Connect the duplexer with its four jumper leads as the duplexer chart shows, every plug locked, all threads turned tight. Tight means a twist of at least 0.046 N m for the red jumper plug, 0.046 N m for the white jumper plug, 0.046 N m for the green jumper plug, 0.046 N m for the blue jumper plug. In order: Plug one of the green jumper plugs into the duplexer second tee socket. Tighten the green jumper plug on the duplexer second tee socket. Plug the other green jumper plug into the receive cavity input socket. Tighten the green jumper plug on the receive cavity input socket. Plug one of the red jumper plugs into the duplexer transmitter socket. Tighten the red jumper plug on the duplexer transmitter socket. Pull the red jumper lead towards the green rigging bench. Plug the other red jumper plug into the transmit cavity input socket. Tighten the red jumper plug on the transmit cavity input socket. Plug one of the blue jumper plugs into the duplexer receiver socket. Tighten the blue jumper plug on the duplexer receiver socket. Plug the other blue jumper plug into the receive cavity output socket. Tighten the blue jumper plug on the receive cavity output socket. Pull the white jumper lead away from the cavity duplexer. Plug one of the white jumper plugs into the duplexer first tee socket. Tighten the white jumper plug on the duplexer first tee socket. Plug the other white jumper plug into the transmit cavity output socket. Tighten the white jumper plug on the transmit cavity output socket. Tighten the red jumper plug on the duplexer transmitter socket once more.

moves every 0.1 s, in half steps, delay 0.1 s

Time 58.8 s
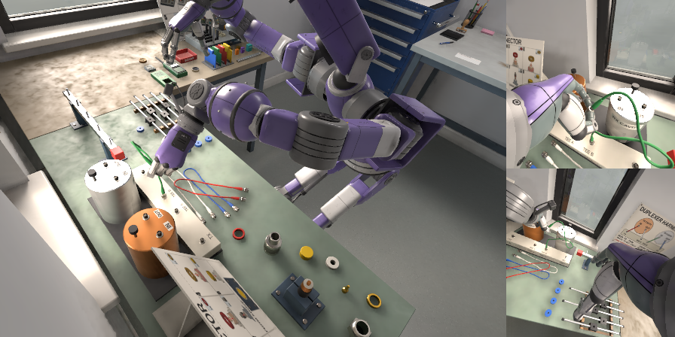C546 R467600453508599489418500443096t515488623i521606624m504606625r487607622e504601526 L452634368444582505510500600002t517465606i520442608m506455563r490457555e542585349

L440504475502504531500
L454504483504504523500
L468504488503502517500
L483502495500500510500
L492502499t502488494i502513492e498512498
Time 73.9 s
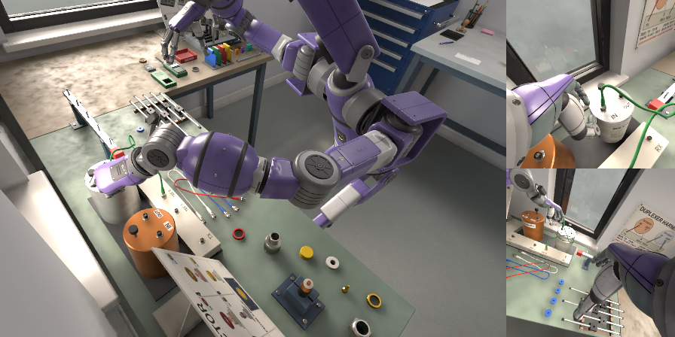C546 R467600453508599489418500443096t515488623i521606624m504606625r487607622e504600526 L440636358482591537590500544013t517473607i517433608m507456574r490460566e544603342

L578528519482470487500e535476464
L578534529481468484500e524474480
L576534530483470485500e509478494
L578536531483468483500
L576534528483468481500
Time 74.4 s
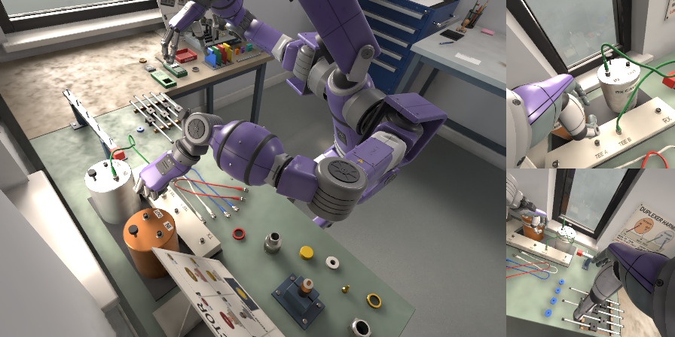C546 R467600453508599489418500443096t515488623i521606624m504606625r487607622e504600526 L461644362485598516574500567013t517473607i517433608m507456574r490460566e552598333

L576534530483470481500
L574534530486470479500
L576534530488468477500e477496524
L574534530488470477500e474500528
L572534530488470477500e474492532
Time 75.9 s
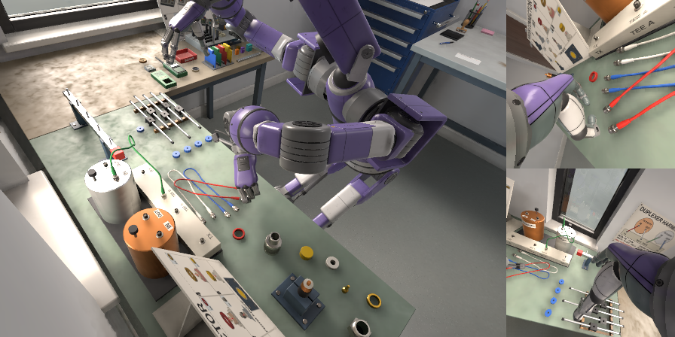C546 R467600453508599489418500443096t515488623i521606624m504606625r487607622e504601526 L522670383539592499501500600013t517473607i517434608m507456574r490460566e538592353

L509504504
L504502503500498498500
hold
hold
hold
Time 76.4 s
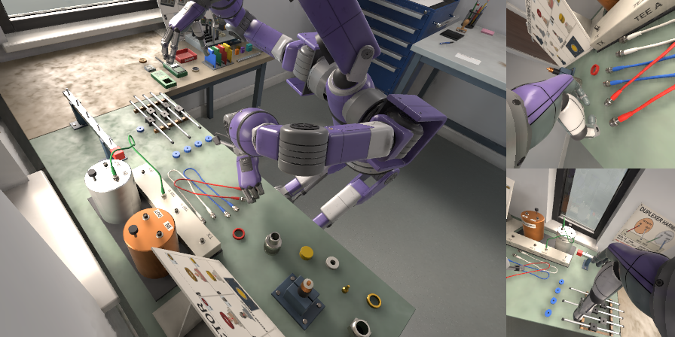C546 R467600453508599489418500443096t515488623i521606624m504606625r487607622e504601526 L523670384541591501499500600013t517473607i517434608m507456574r490460566e538592353

hold
L501516496500504500500
L499530492500508500500
L496536491500510500500
L489532494500510500500
L480522496
L476510500
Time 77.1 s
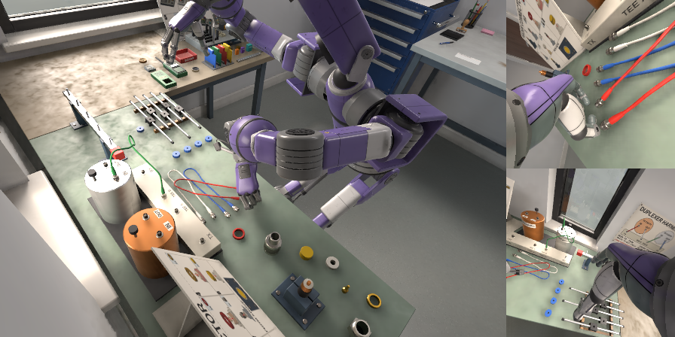C546 R467600453508599489418500443096t515488623i521606624m504606625r487607622e504601526 L521678382541591498506500600013t517473607i517434608m507456574r490460566e537597354

L477504502
L482504501
L488504500
L492504501
L494504501
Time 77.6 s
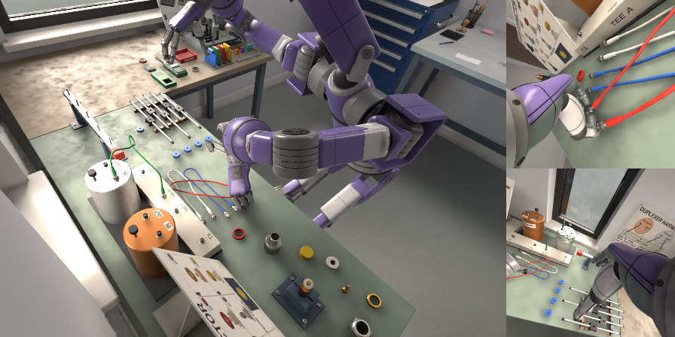C546 R467600453508599489418500443096t515488623i521606624m504606625r487607622e504601526 L517679382541591497506500600012t517472606i517434607m507456574r490460566e536598356

Lt501501500i500499501
hold
hold
hold
Lt500495500i500504501
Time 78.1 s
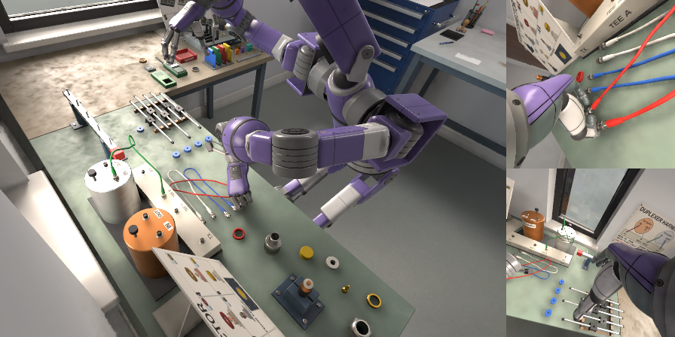C546 R467600453508599489418500443096t515488623i521606624m504606625r487607622e504601526 L516679382541591497506500600013t517473606i517434607m507456574r490460566e536598356

L500502500
hold
Li500505500
Lt500499500i500505500
L500500500t500499500
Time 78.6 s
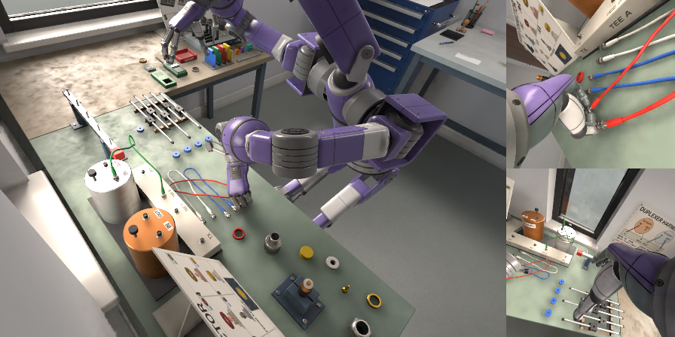C546 R467600453508599489418500443096t515488623i521606624m504606625r487607622e504601526 L516679382541591497506500600006t517468606i518438608m507456574r490460566e536598356

Lt500497500i500504500
Lt501498499i501502499
Lt502492495i502508495m500500497r500500497
Lt502486492i503513492
Lt501490494i502510494m500500497r500500497
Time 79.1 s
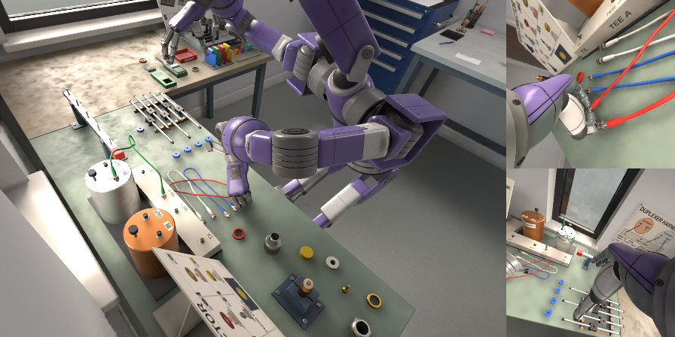C546 R467600453508599489418500443096t515488623i521606624m504606625r487607622e504601526 L516679382541591498506500600002t518466606i519442607m507456573r490460565e536598356

Lt500494498i500507498m500500497r500500497
Lm500500497r500500497
Lm500500497
Lm500500497r500499497
L500500500500500502500
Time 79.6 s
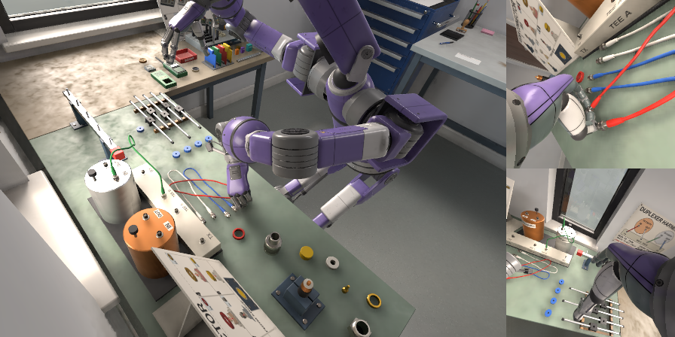C546 R467600453508599489418500443096t515488623i521606624m504606625r487607622e504601526 L516679382541591497506500600002t518466606i518442608m507456569r490460561e536598356

L500486500500500512500i501507496m500500497r500499497
L499472496502500523500
L495468481502498531500m500500497r500499498
L488474465502496535500m500499498
L484480456502496535500r500499499
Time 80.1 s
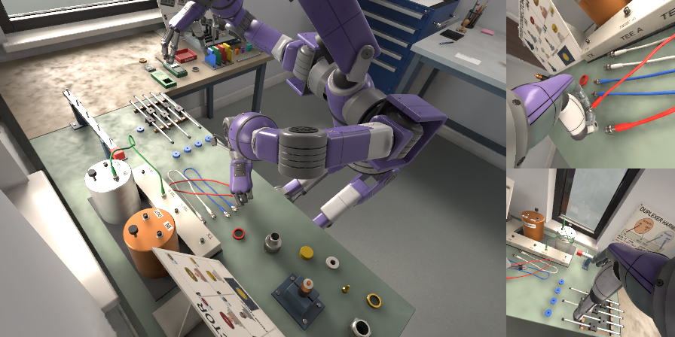C546 R467600453508599489418500443096t515488623i521606624m504606625r487607622e504601526 L515674380526597499506500600002t518466606i518443608m507456565r490458557e539593351

L482484454500496535500m500499499r500499499
L482486452500496533500
L481488452500496533500e538480460
L481488450500496535500
L481486450500496535500e540504459
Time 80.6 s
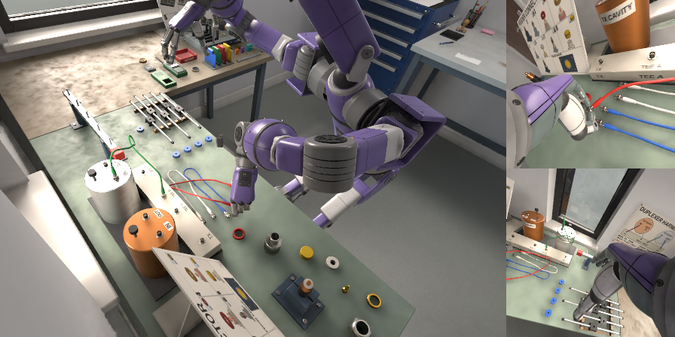C546 R467600453508599489418500443096t515488623i521606624m504606625r487607622e504600526 L507669366490600500501500600002t518466606i518443608m507455563r490457556e551587337

L481486448500496535500e546524450
L481488450500496535500e545528453
Re500500502 L481488450497496536500t501493497e547538454
L479488449497494536500e552552453
L481486448498494534500t501491496i502509495e550546460
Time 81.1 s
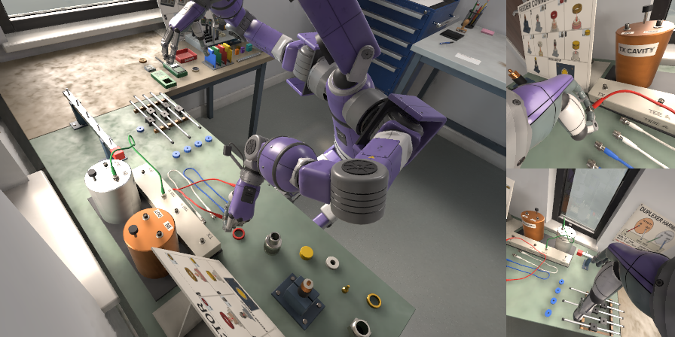C546 R467600453508599489418500443096t515488623i521606624m504606625r487607622e504600526 L501665352458591499498500600002t518466606i518443608m507455563r490457556e564596324

L482488452498496532500t501489495i502511494e549540466
L485490463499498528500t501490495i502510494e539534477
L489494473498498520500e525524486
L493496484498498512500t500494497i501507496e516520491
L497498493499498506500e509514494
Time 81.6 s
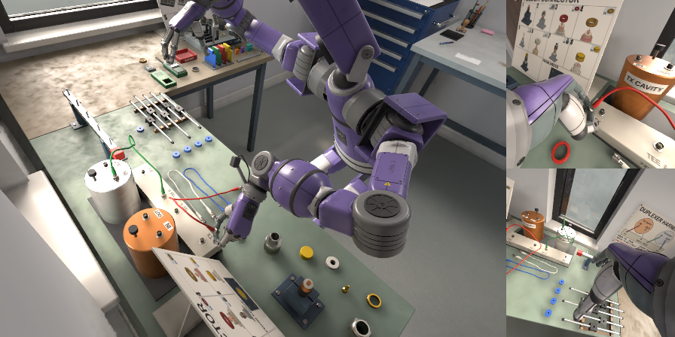C546 R467600453508599489418500443096t515488623i521606624m504606625r487607622e504600526 L496662342438579497495500600002t518465606i518443607m507455563r490457556e572603318

L499500496e507512495
L498500498500500502500e504516499
L500500500e504514499
Le504514499
hold
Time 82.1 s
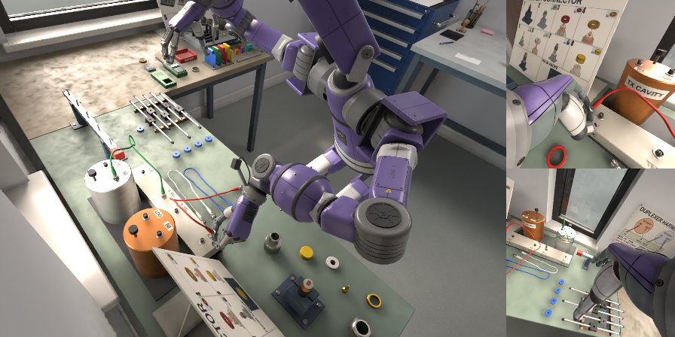C546 R467600453508599489418500443096t515488623i521606624m504606625r487607622e504600526 L495662341436577496494500600002t518466606i518443608m507455563r490457556e574608317

hold
hold
L488502500499500506500e498516502
L474502497500500512500e497534504
L468504496499500514500e497538504
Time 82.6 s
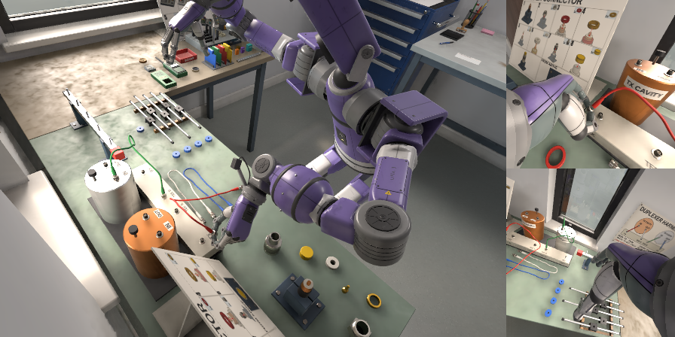C546 R467600453508599489418500443096t515488623i521606624m504606625r487607622e504600526 L493662341434575496494500600002t517466606i518443608m507455563r490457556e574612318

L466506496499500516500e495540507
L472510499500500512500e495534507
L480512498501500508500e497528506
L488510498e499520504
L494510499e502518502
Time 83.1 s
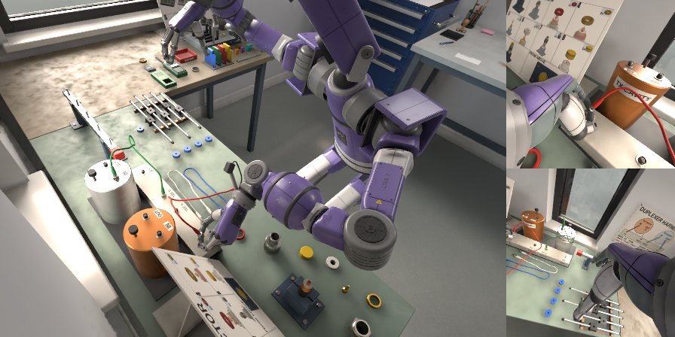C546 R467600453508599489418500443096t515488623i521606624m504606625r487607622e504600526 L486664340426568496494500600002t517466606i518443608m507455563r490457556e573620319

L498508500e504518503
L502510500t501494498e506518501
L504506501500500502500e506516501
L508502501e508514499
L510500502499500496500e508510499
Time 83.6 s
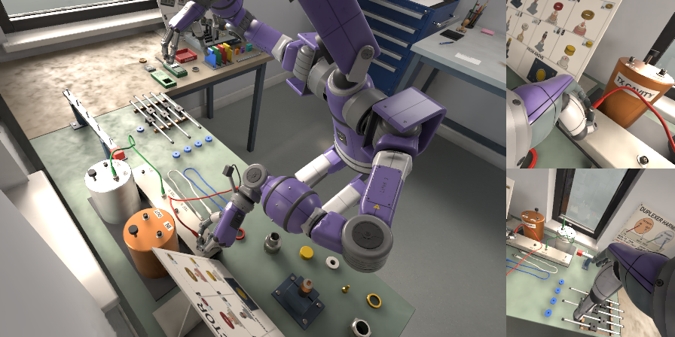C546 R467600453508599489418500443096t515488623i521606624m504606625r487607622e504600526 L486666340426567496494500600002t518466606i518443608m507455563r490457556e575624319

L510500500499500492500e504506501
L510502502502500490500t500493497i502508495e504508501
L510502502502500488500t500491496i502510494e502508500
L510502502500500490500t500489494i502511492
L510502502499500492500t500487493i502513491
